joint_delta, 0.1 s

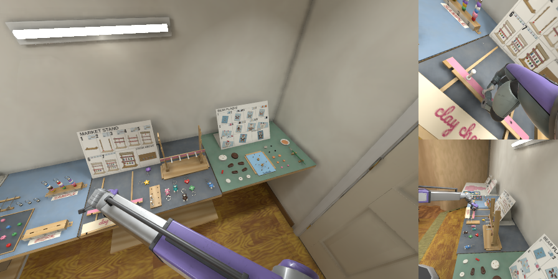R joints -63 78 259 -20 -51 44, 459 711 21, -10 -1 -100, 87 49 -9, 0, tips 18 39 103, 19 54 103, 7 33 76, -8 30 68, -17 30 61. Torso joints 689. Base. Camera 54 175 877, 74 2 -67, 2 -100 0

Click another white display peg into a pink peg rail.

R500495502498504501500t501504498i500498499m500500500r500500499l501500501
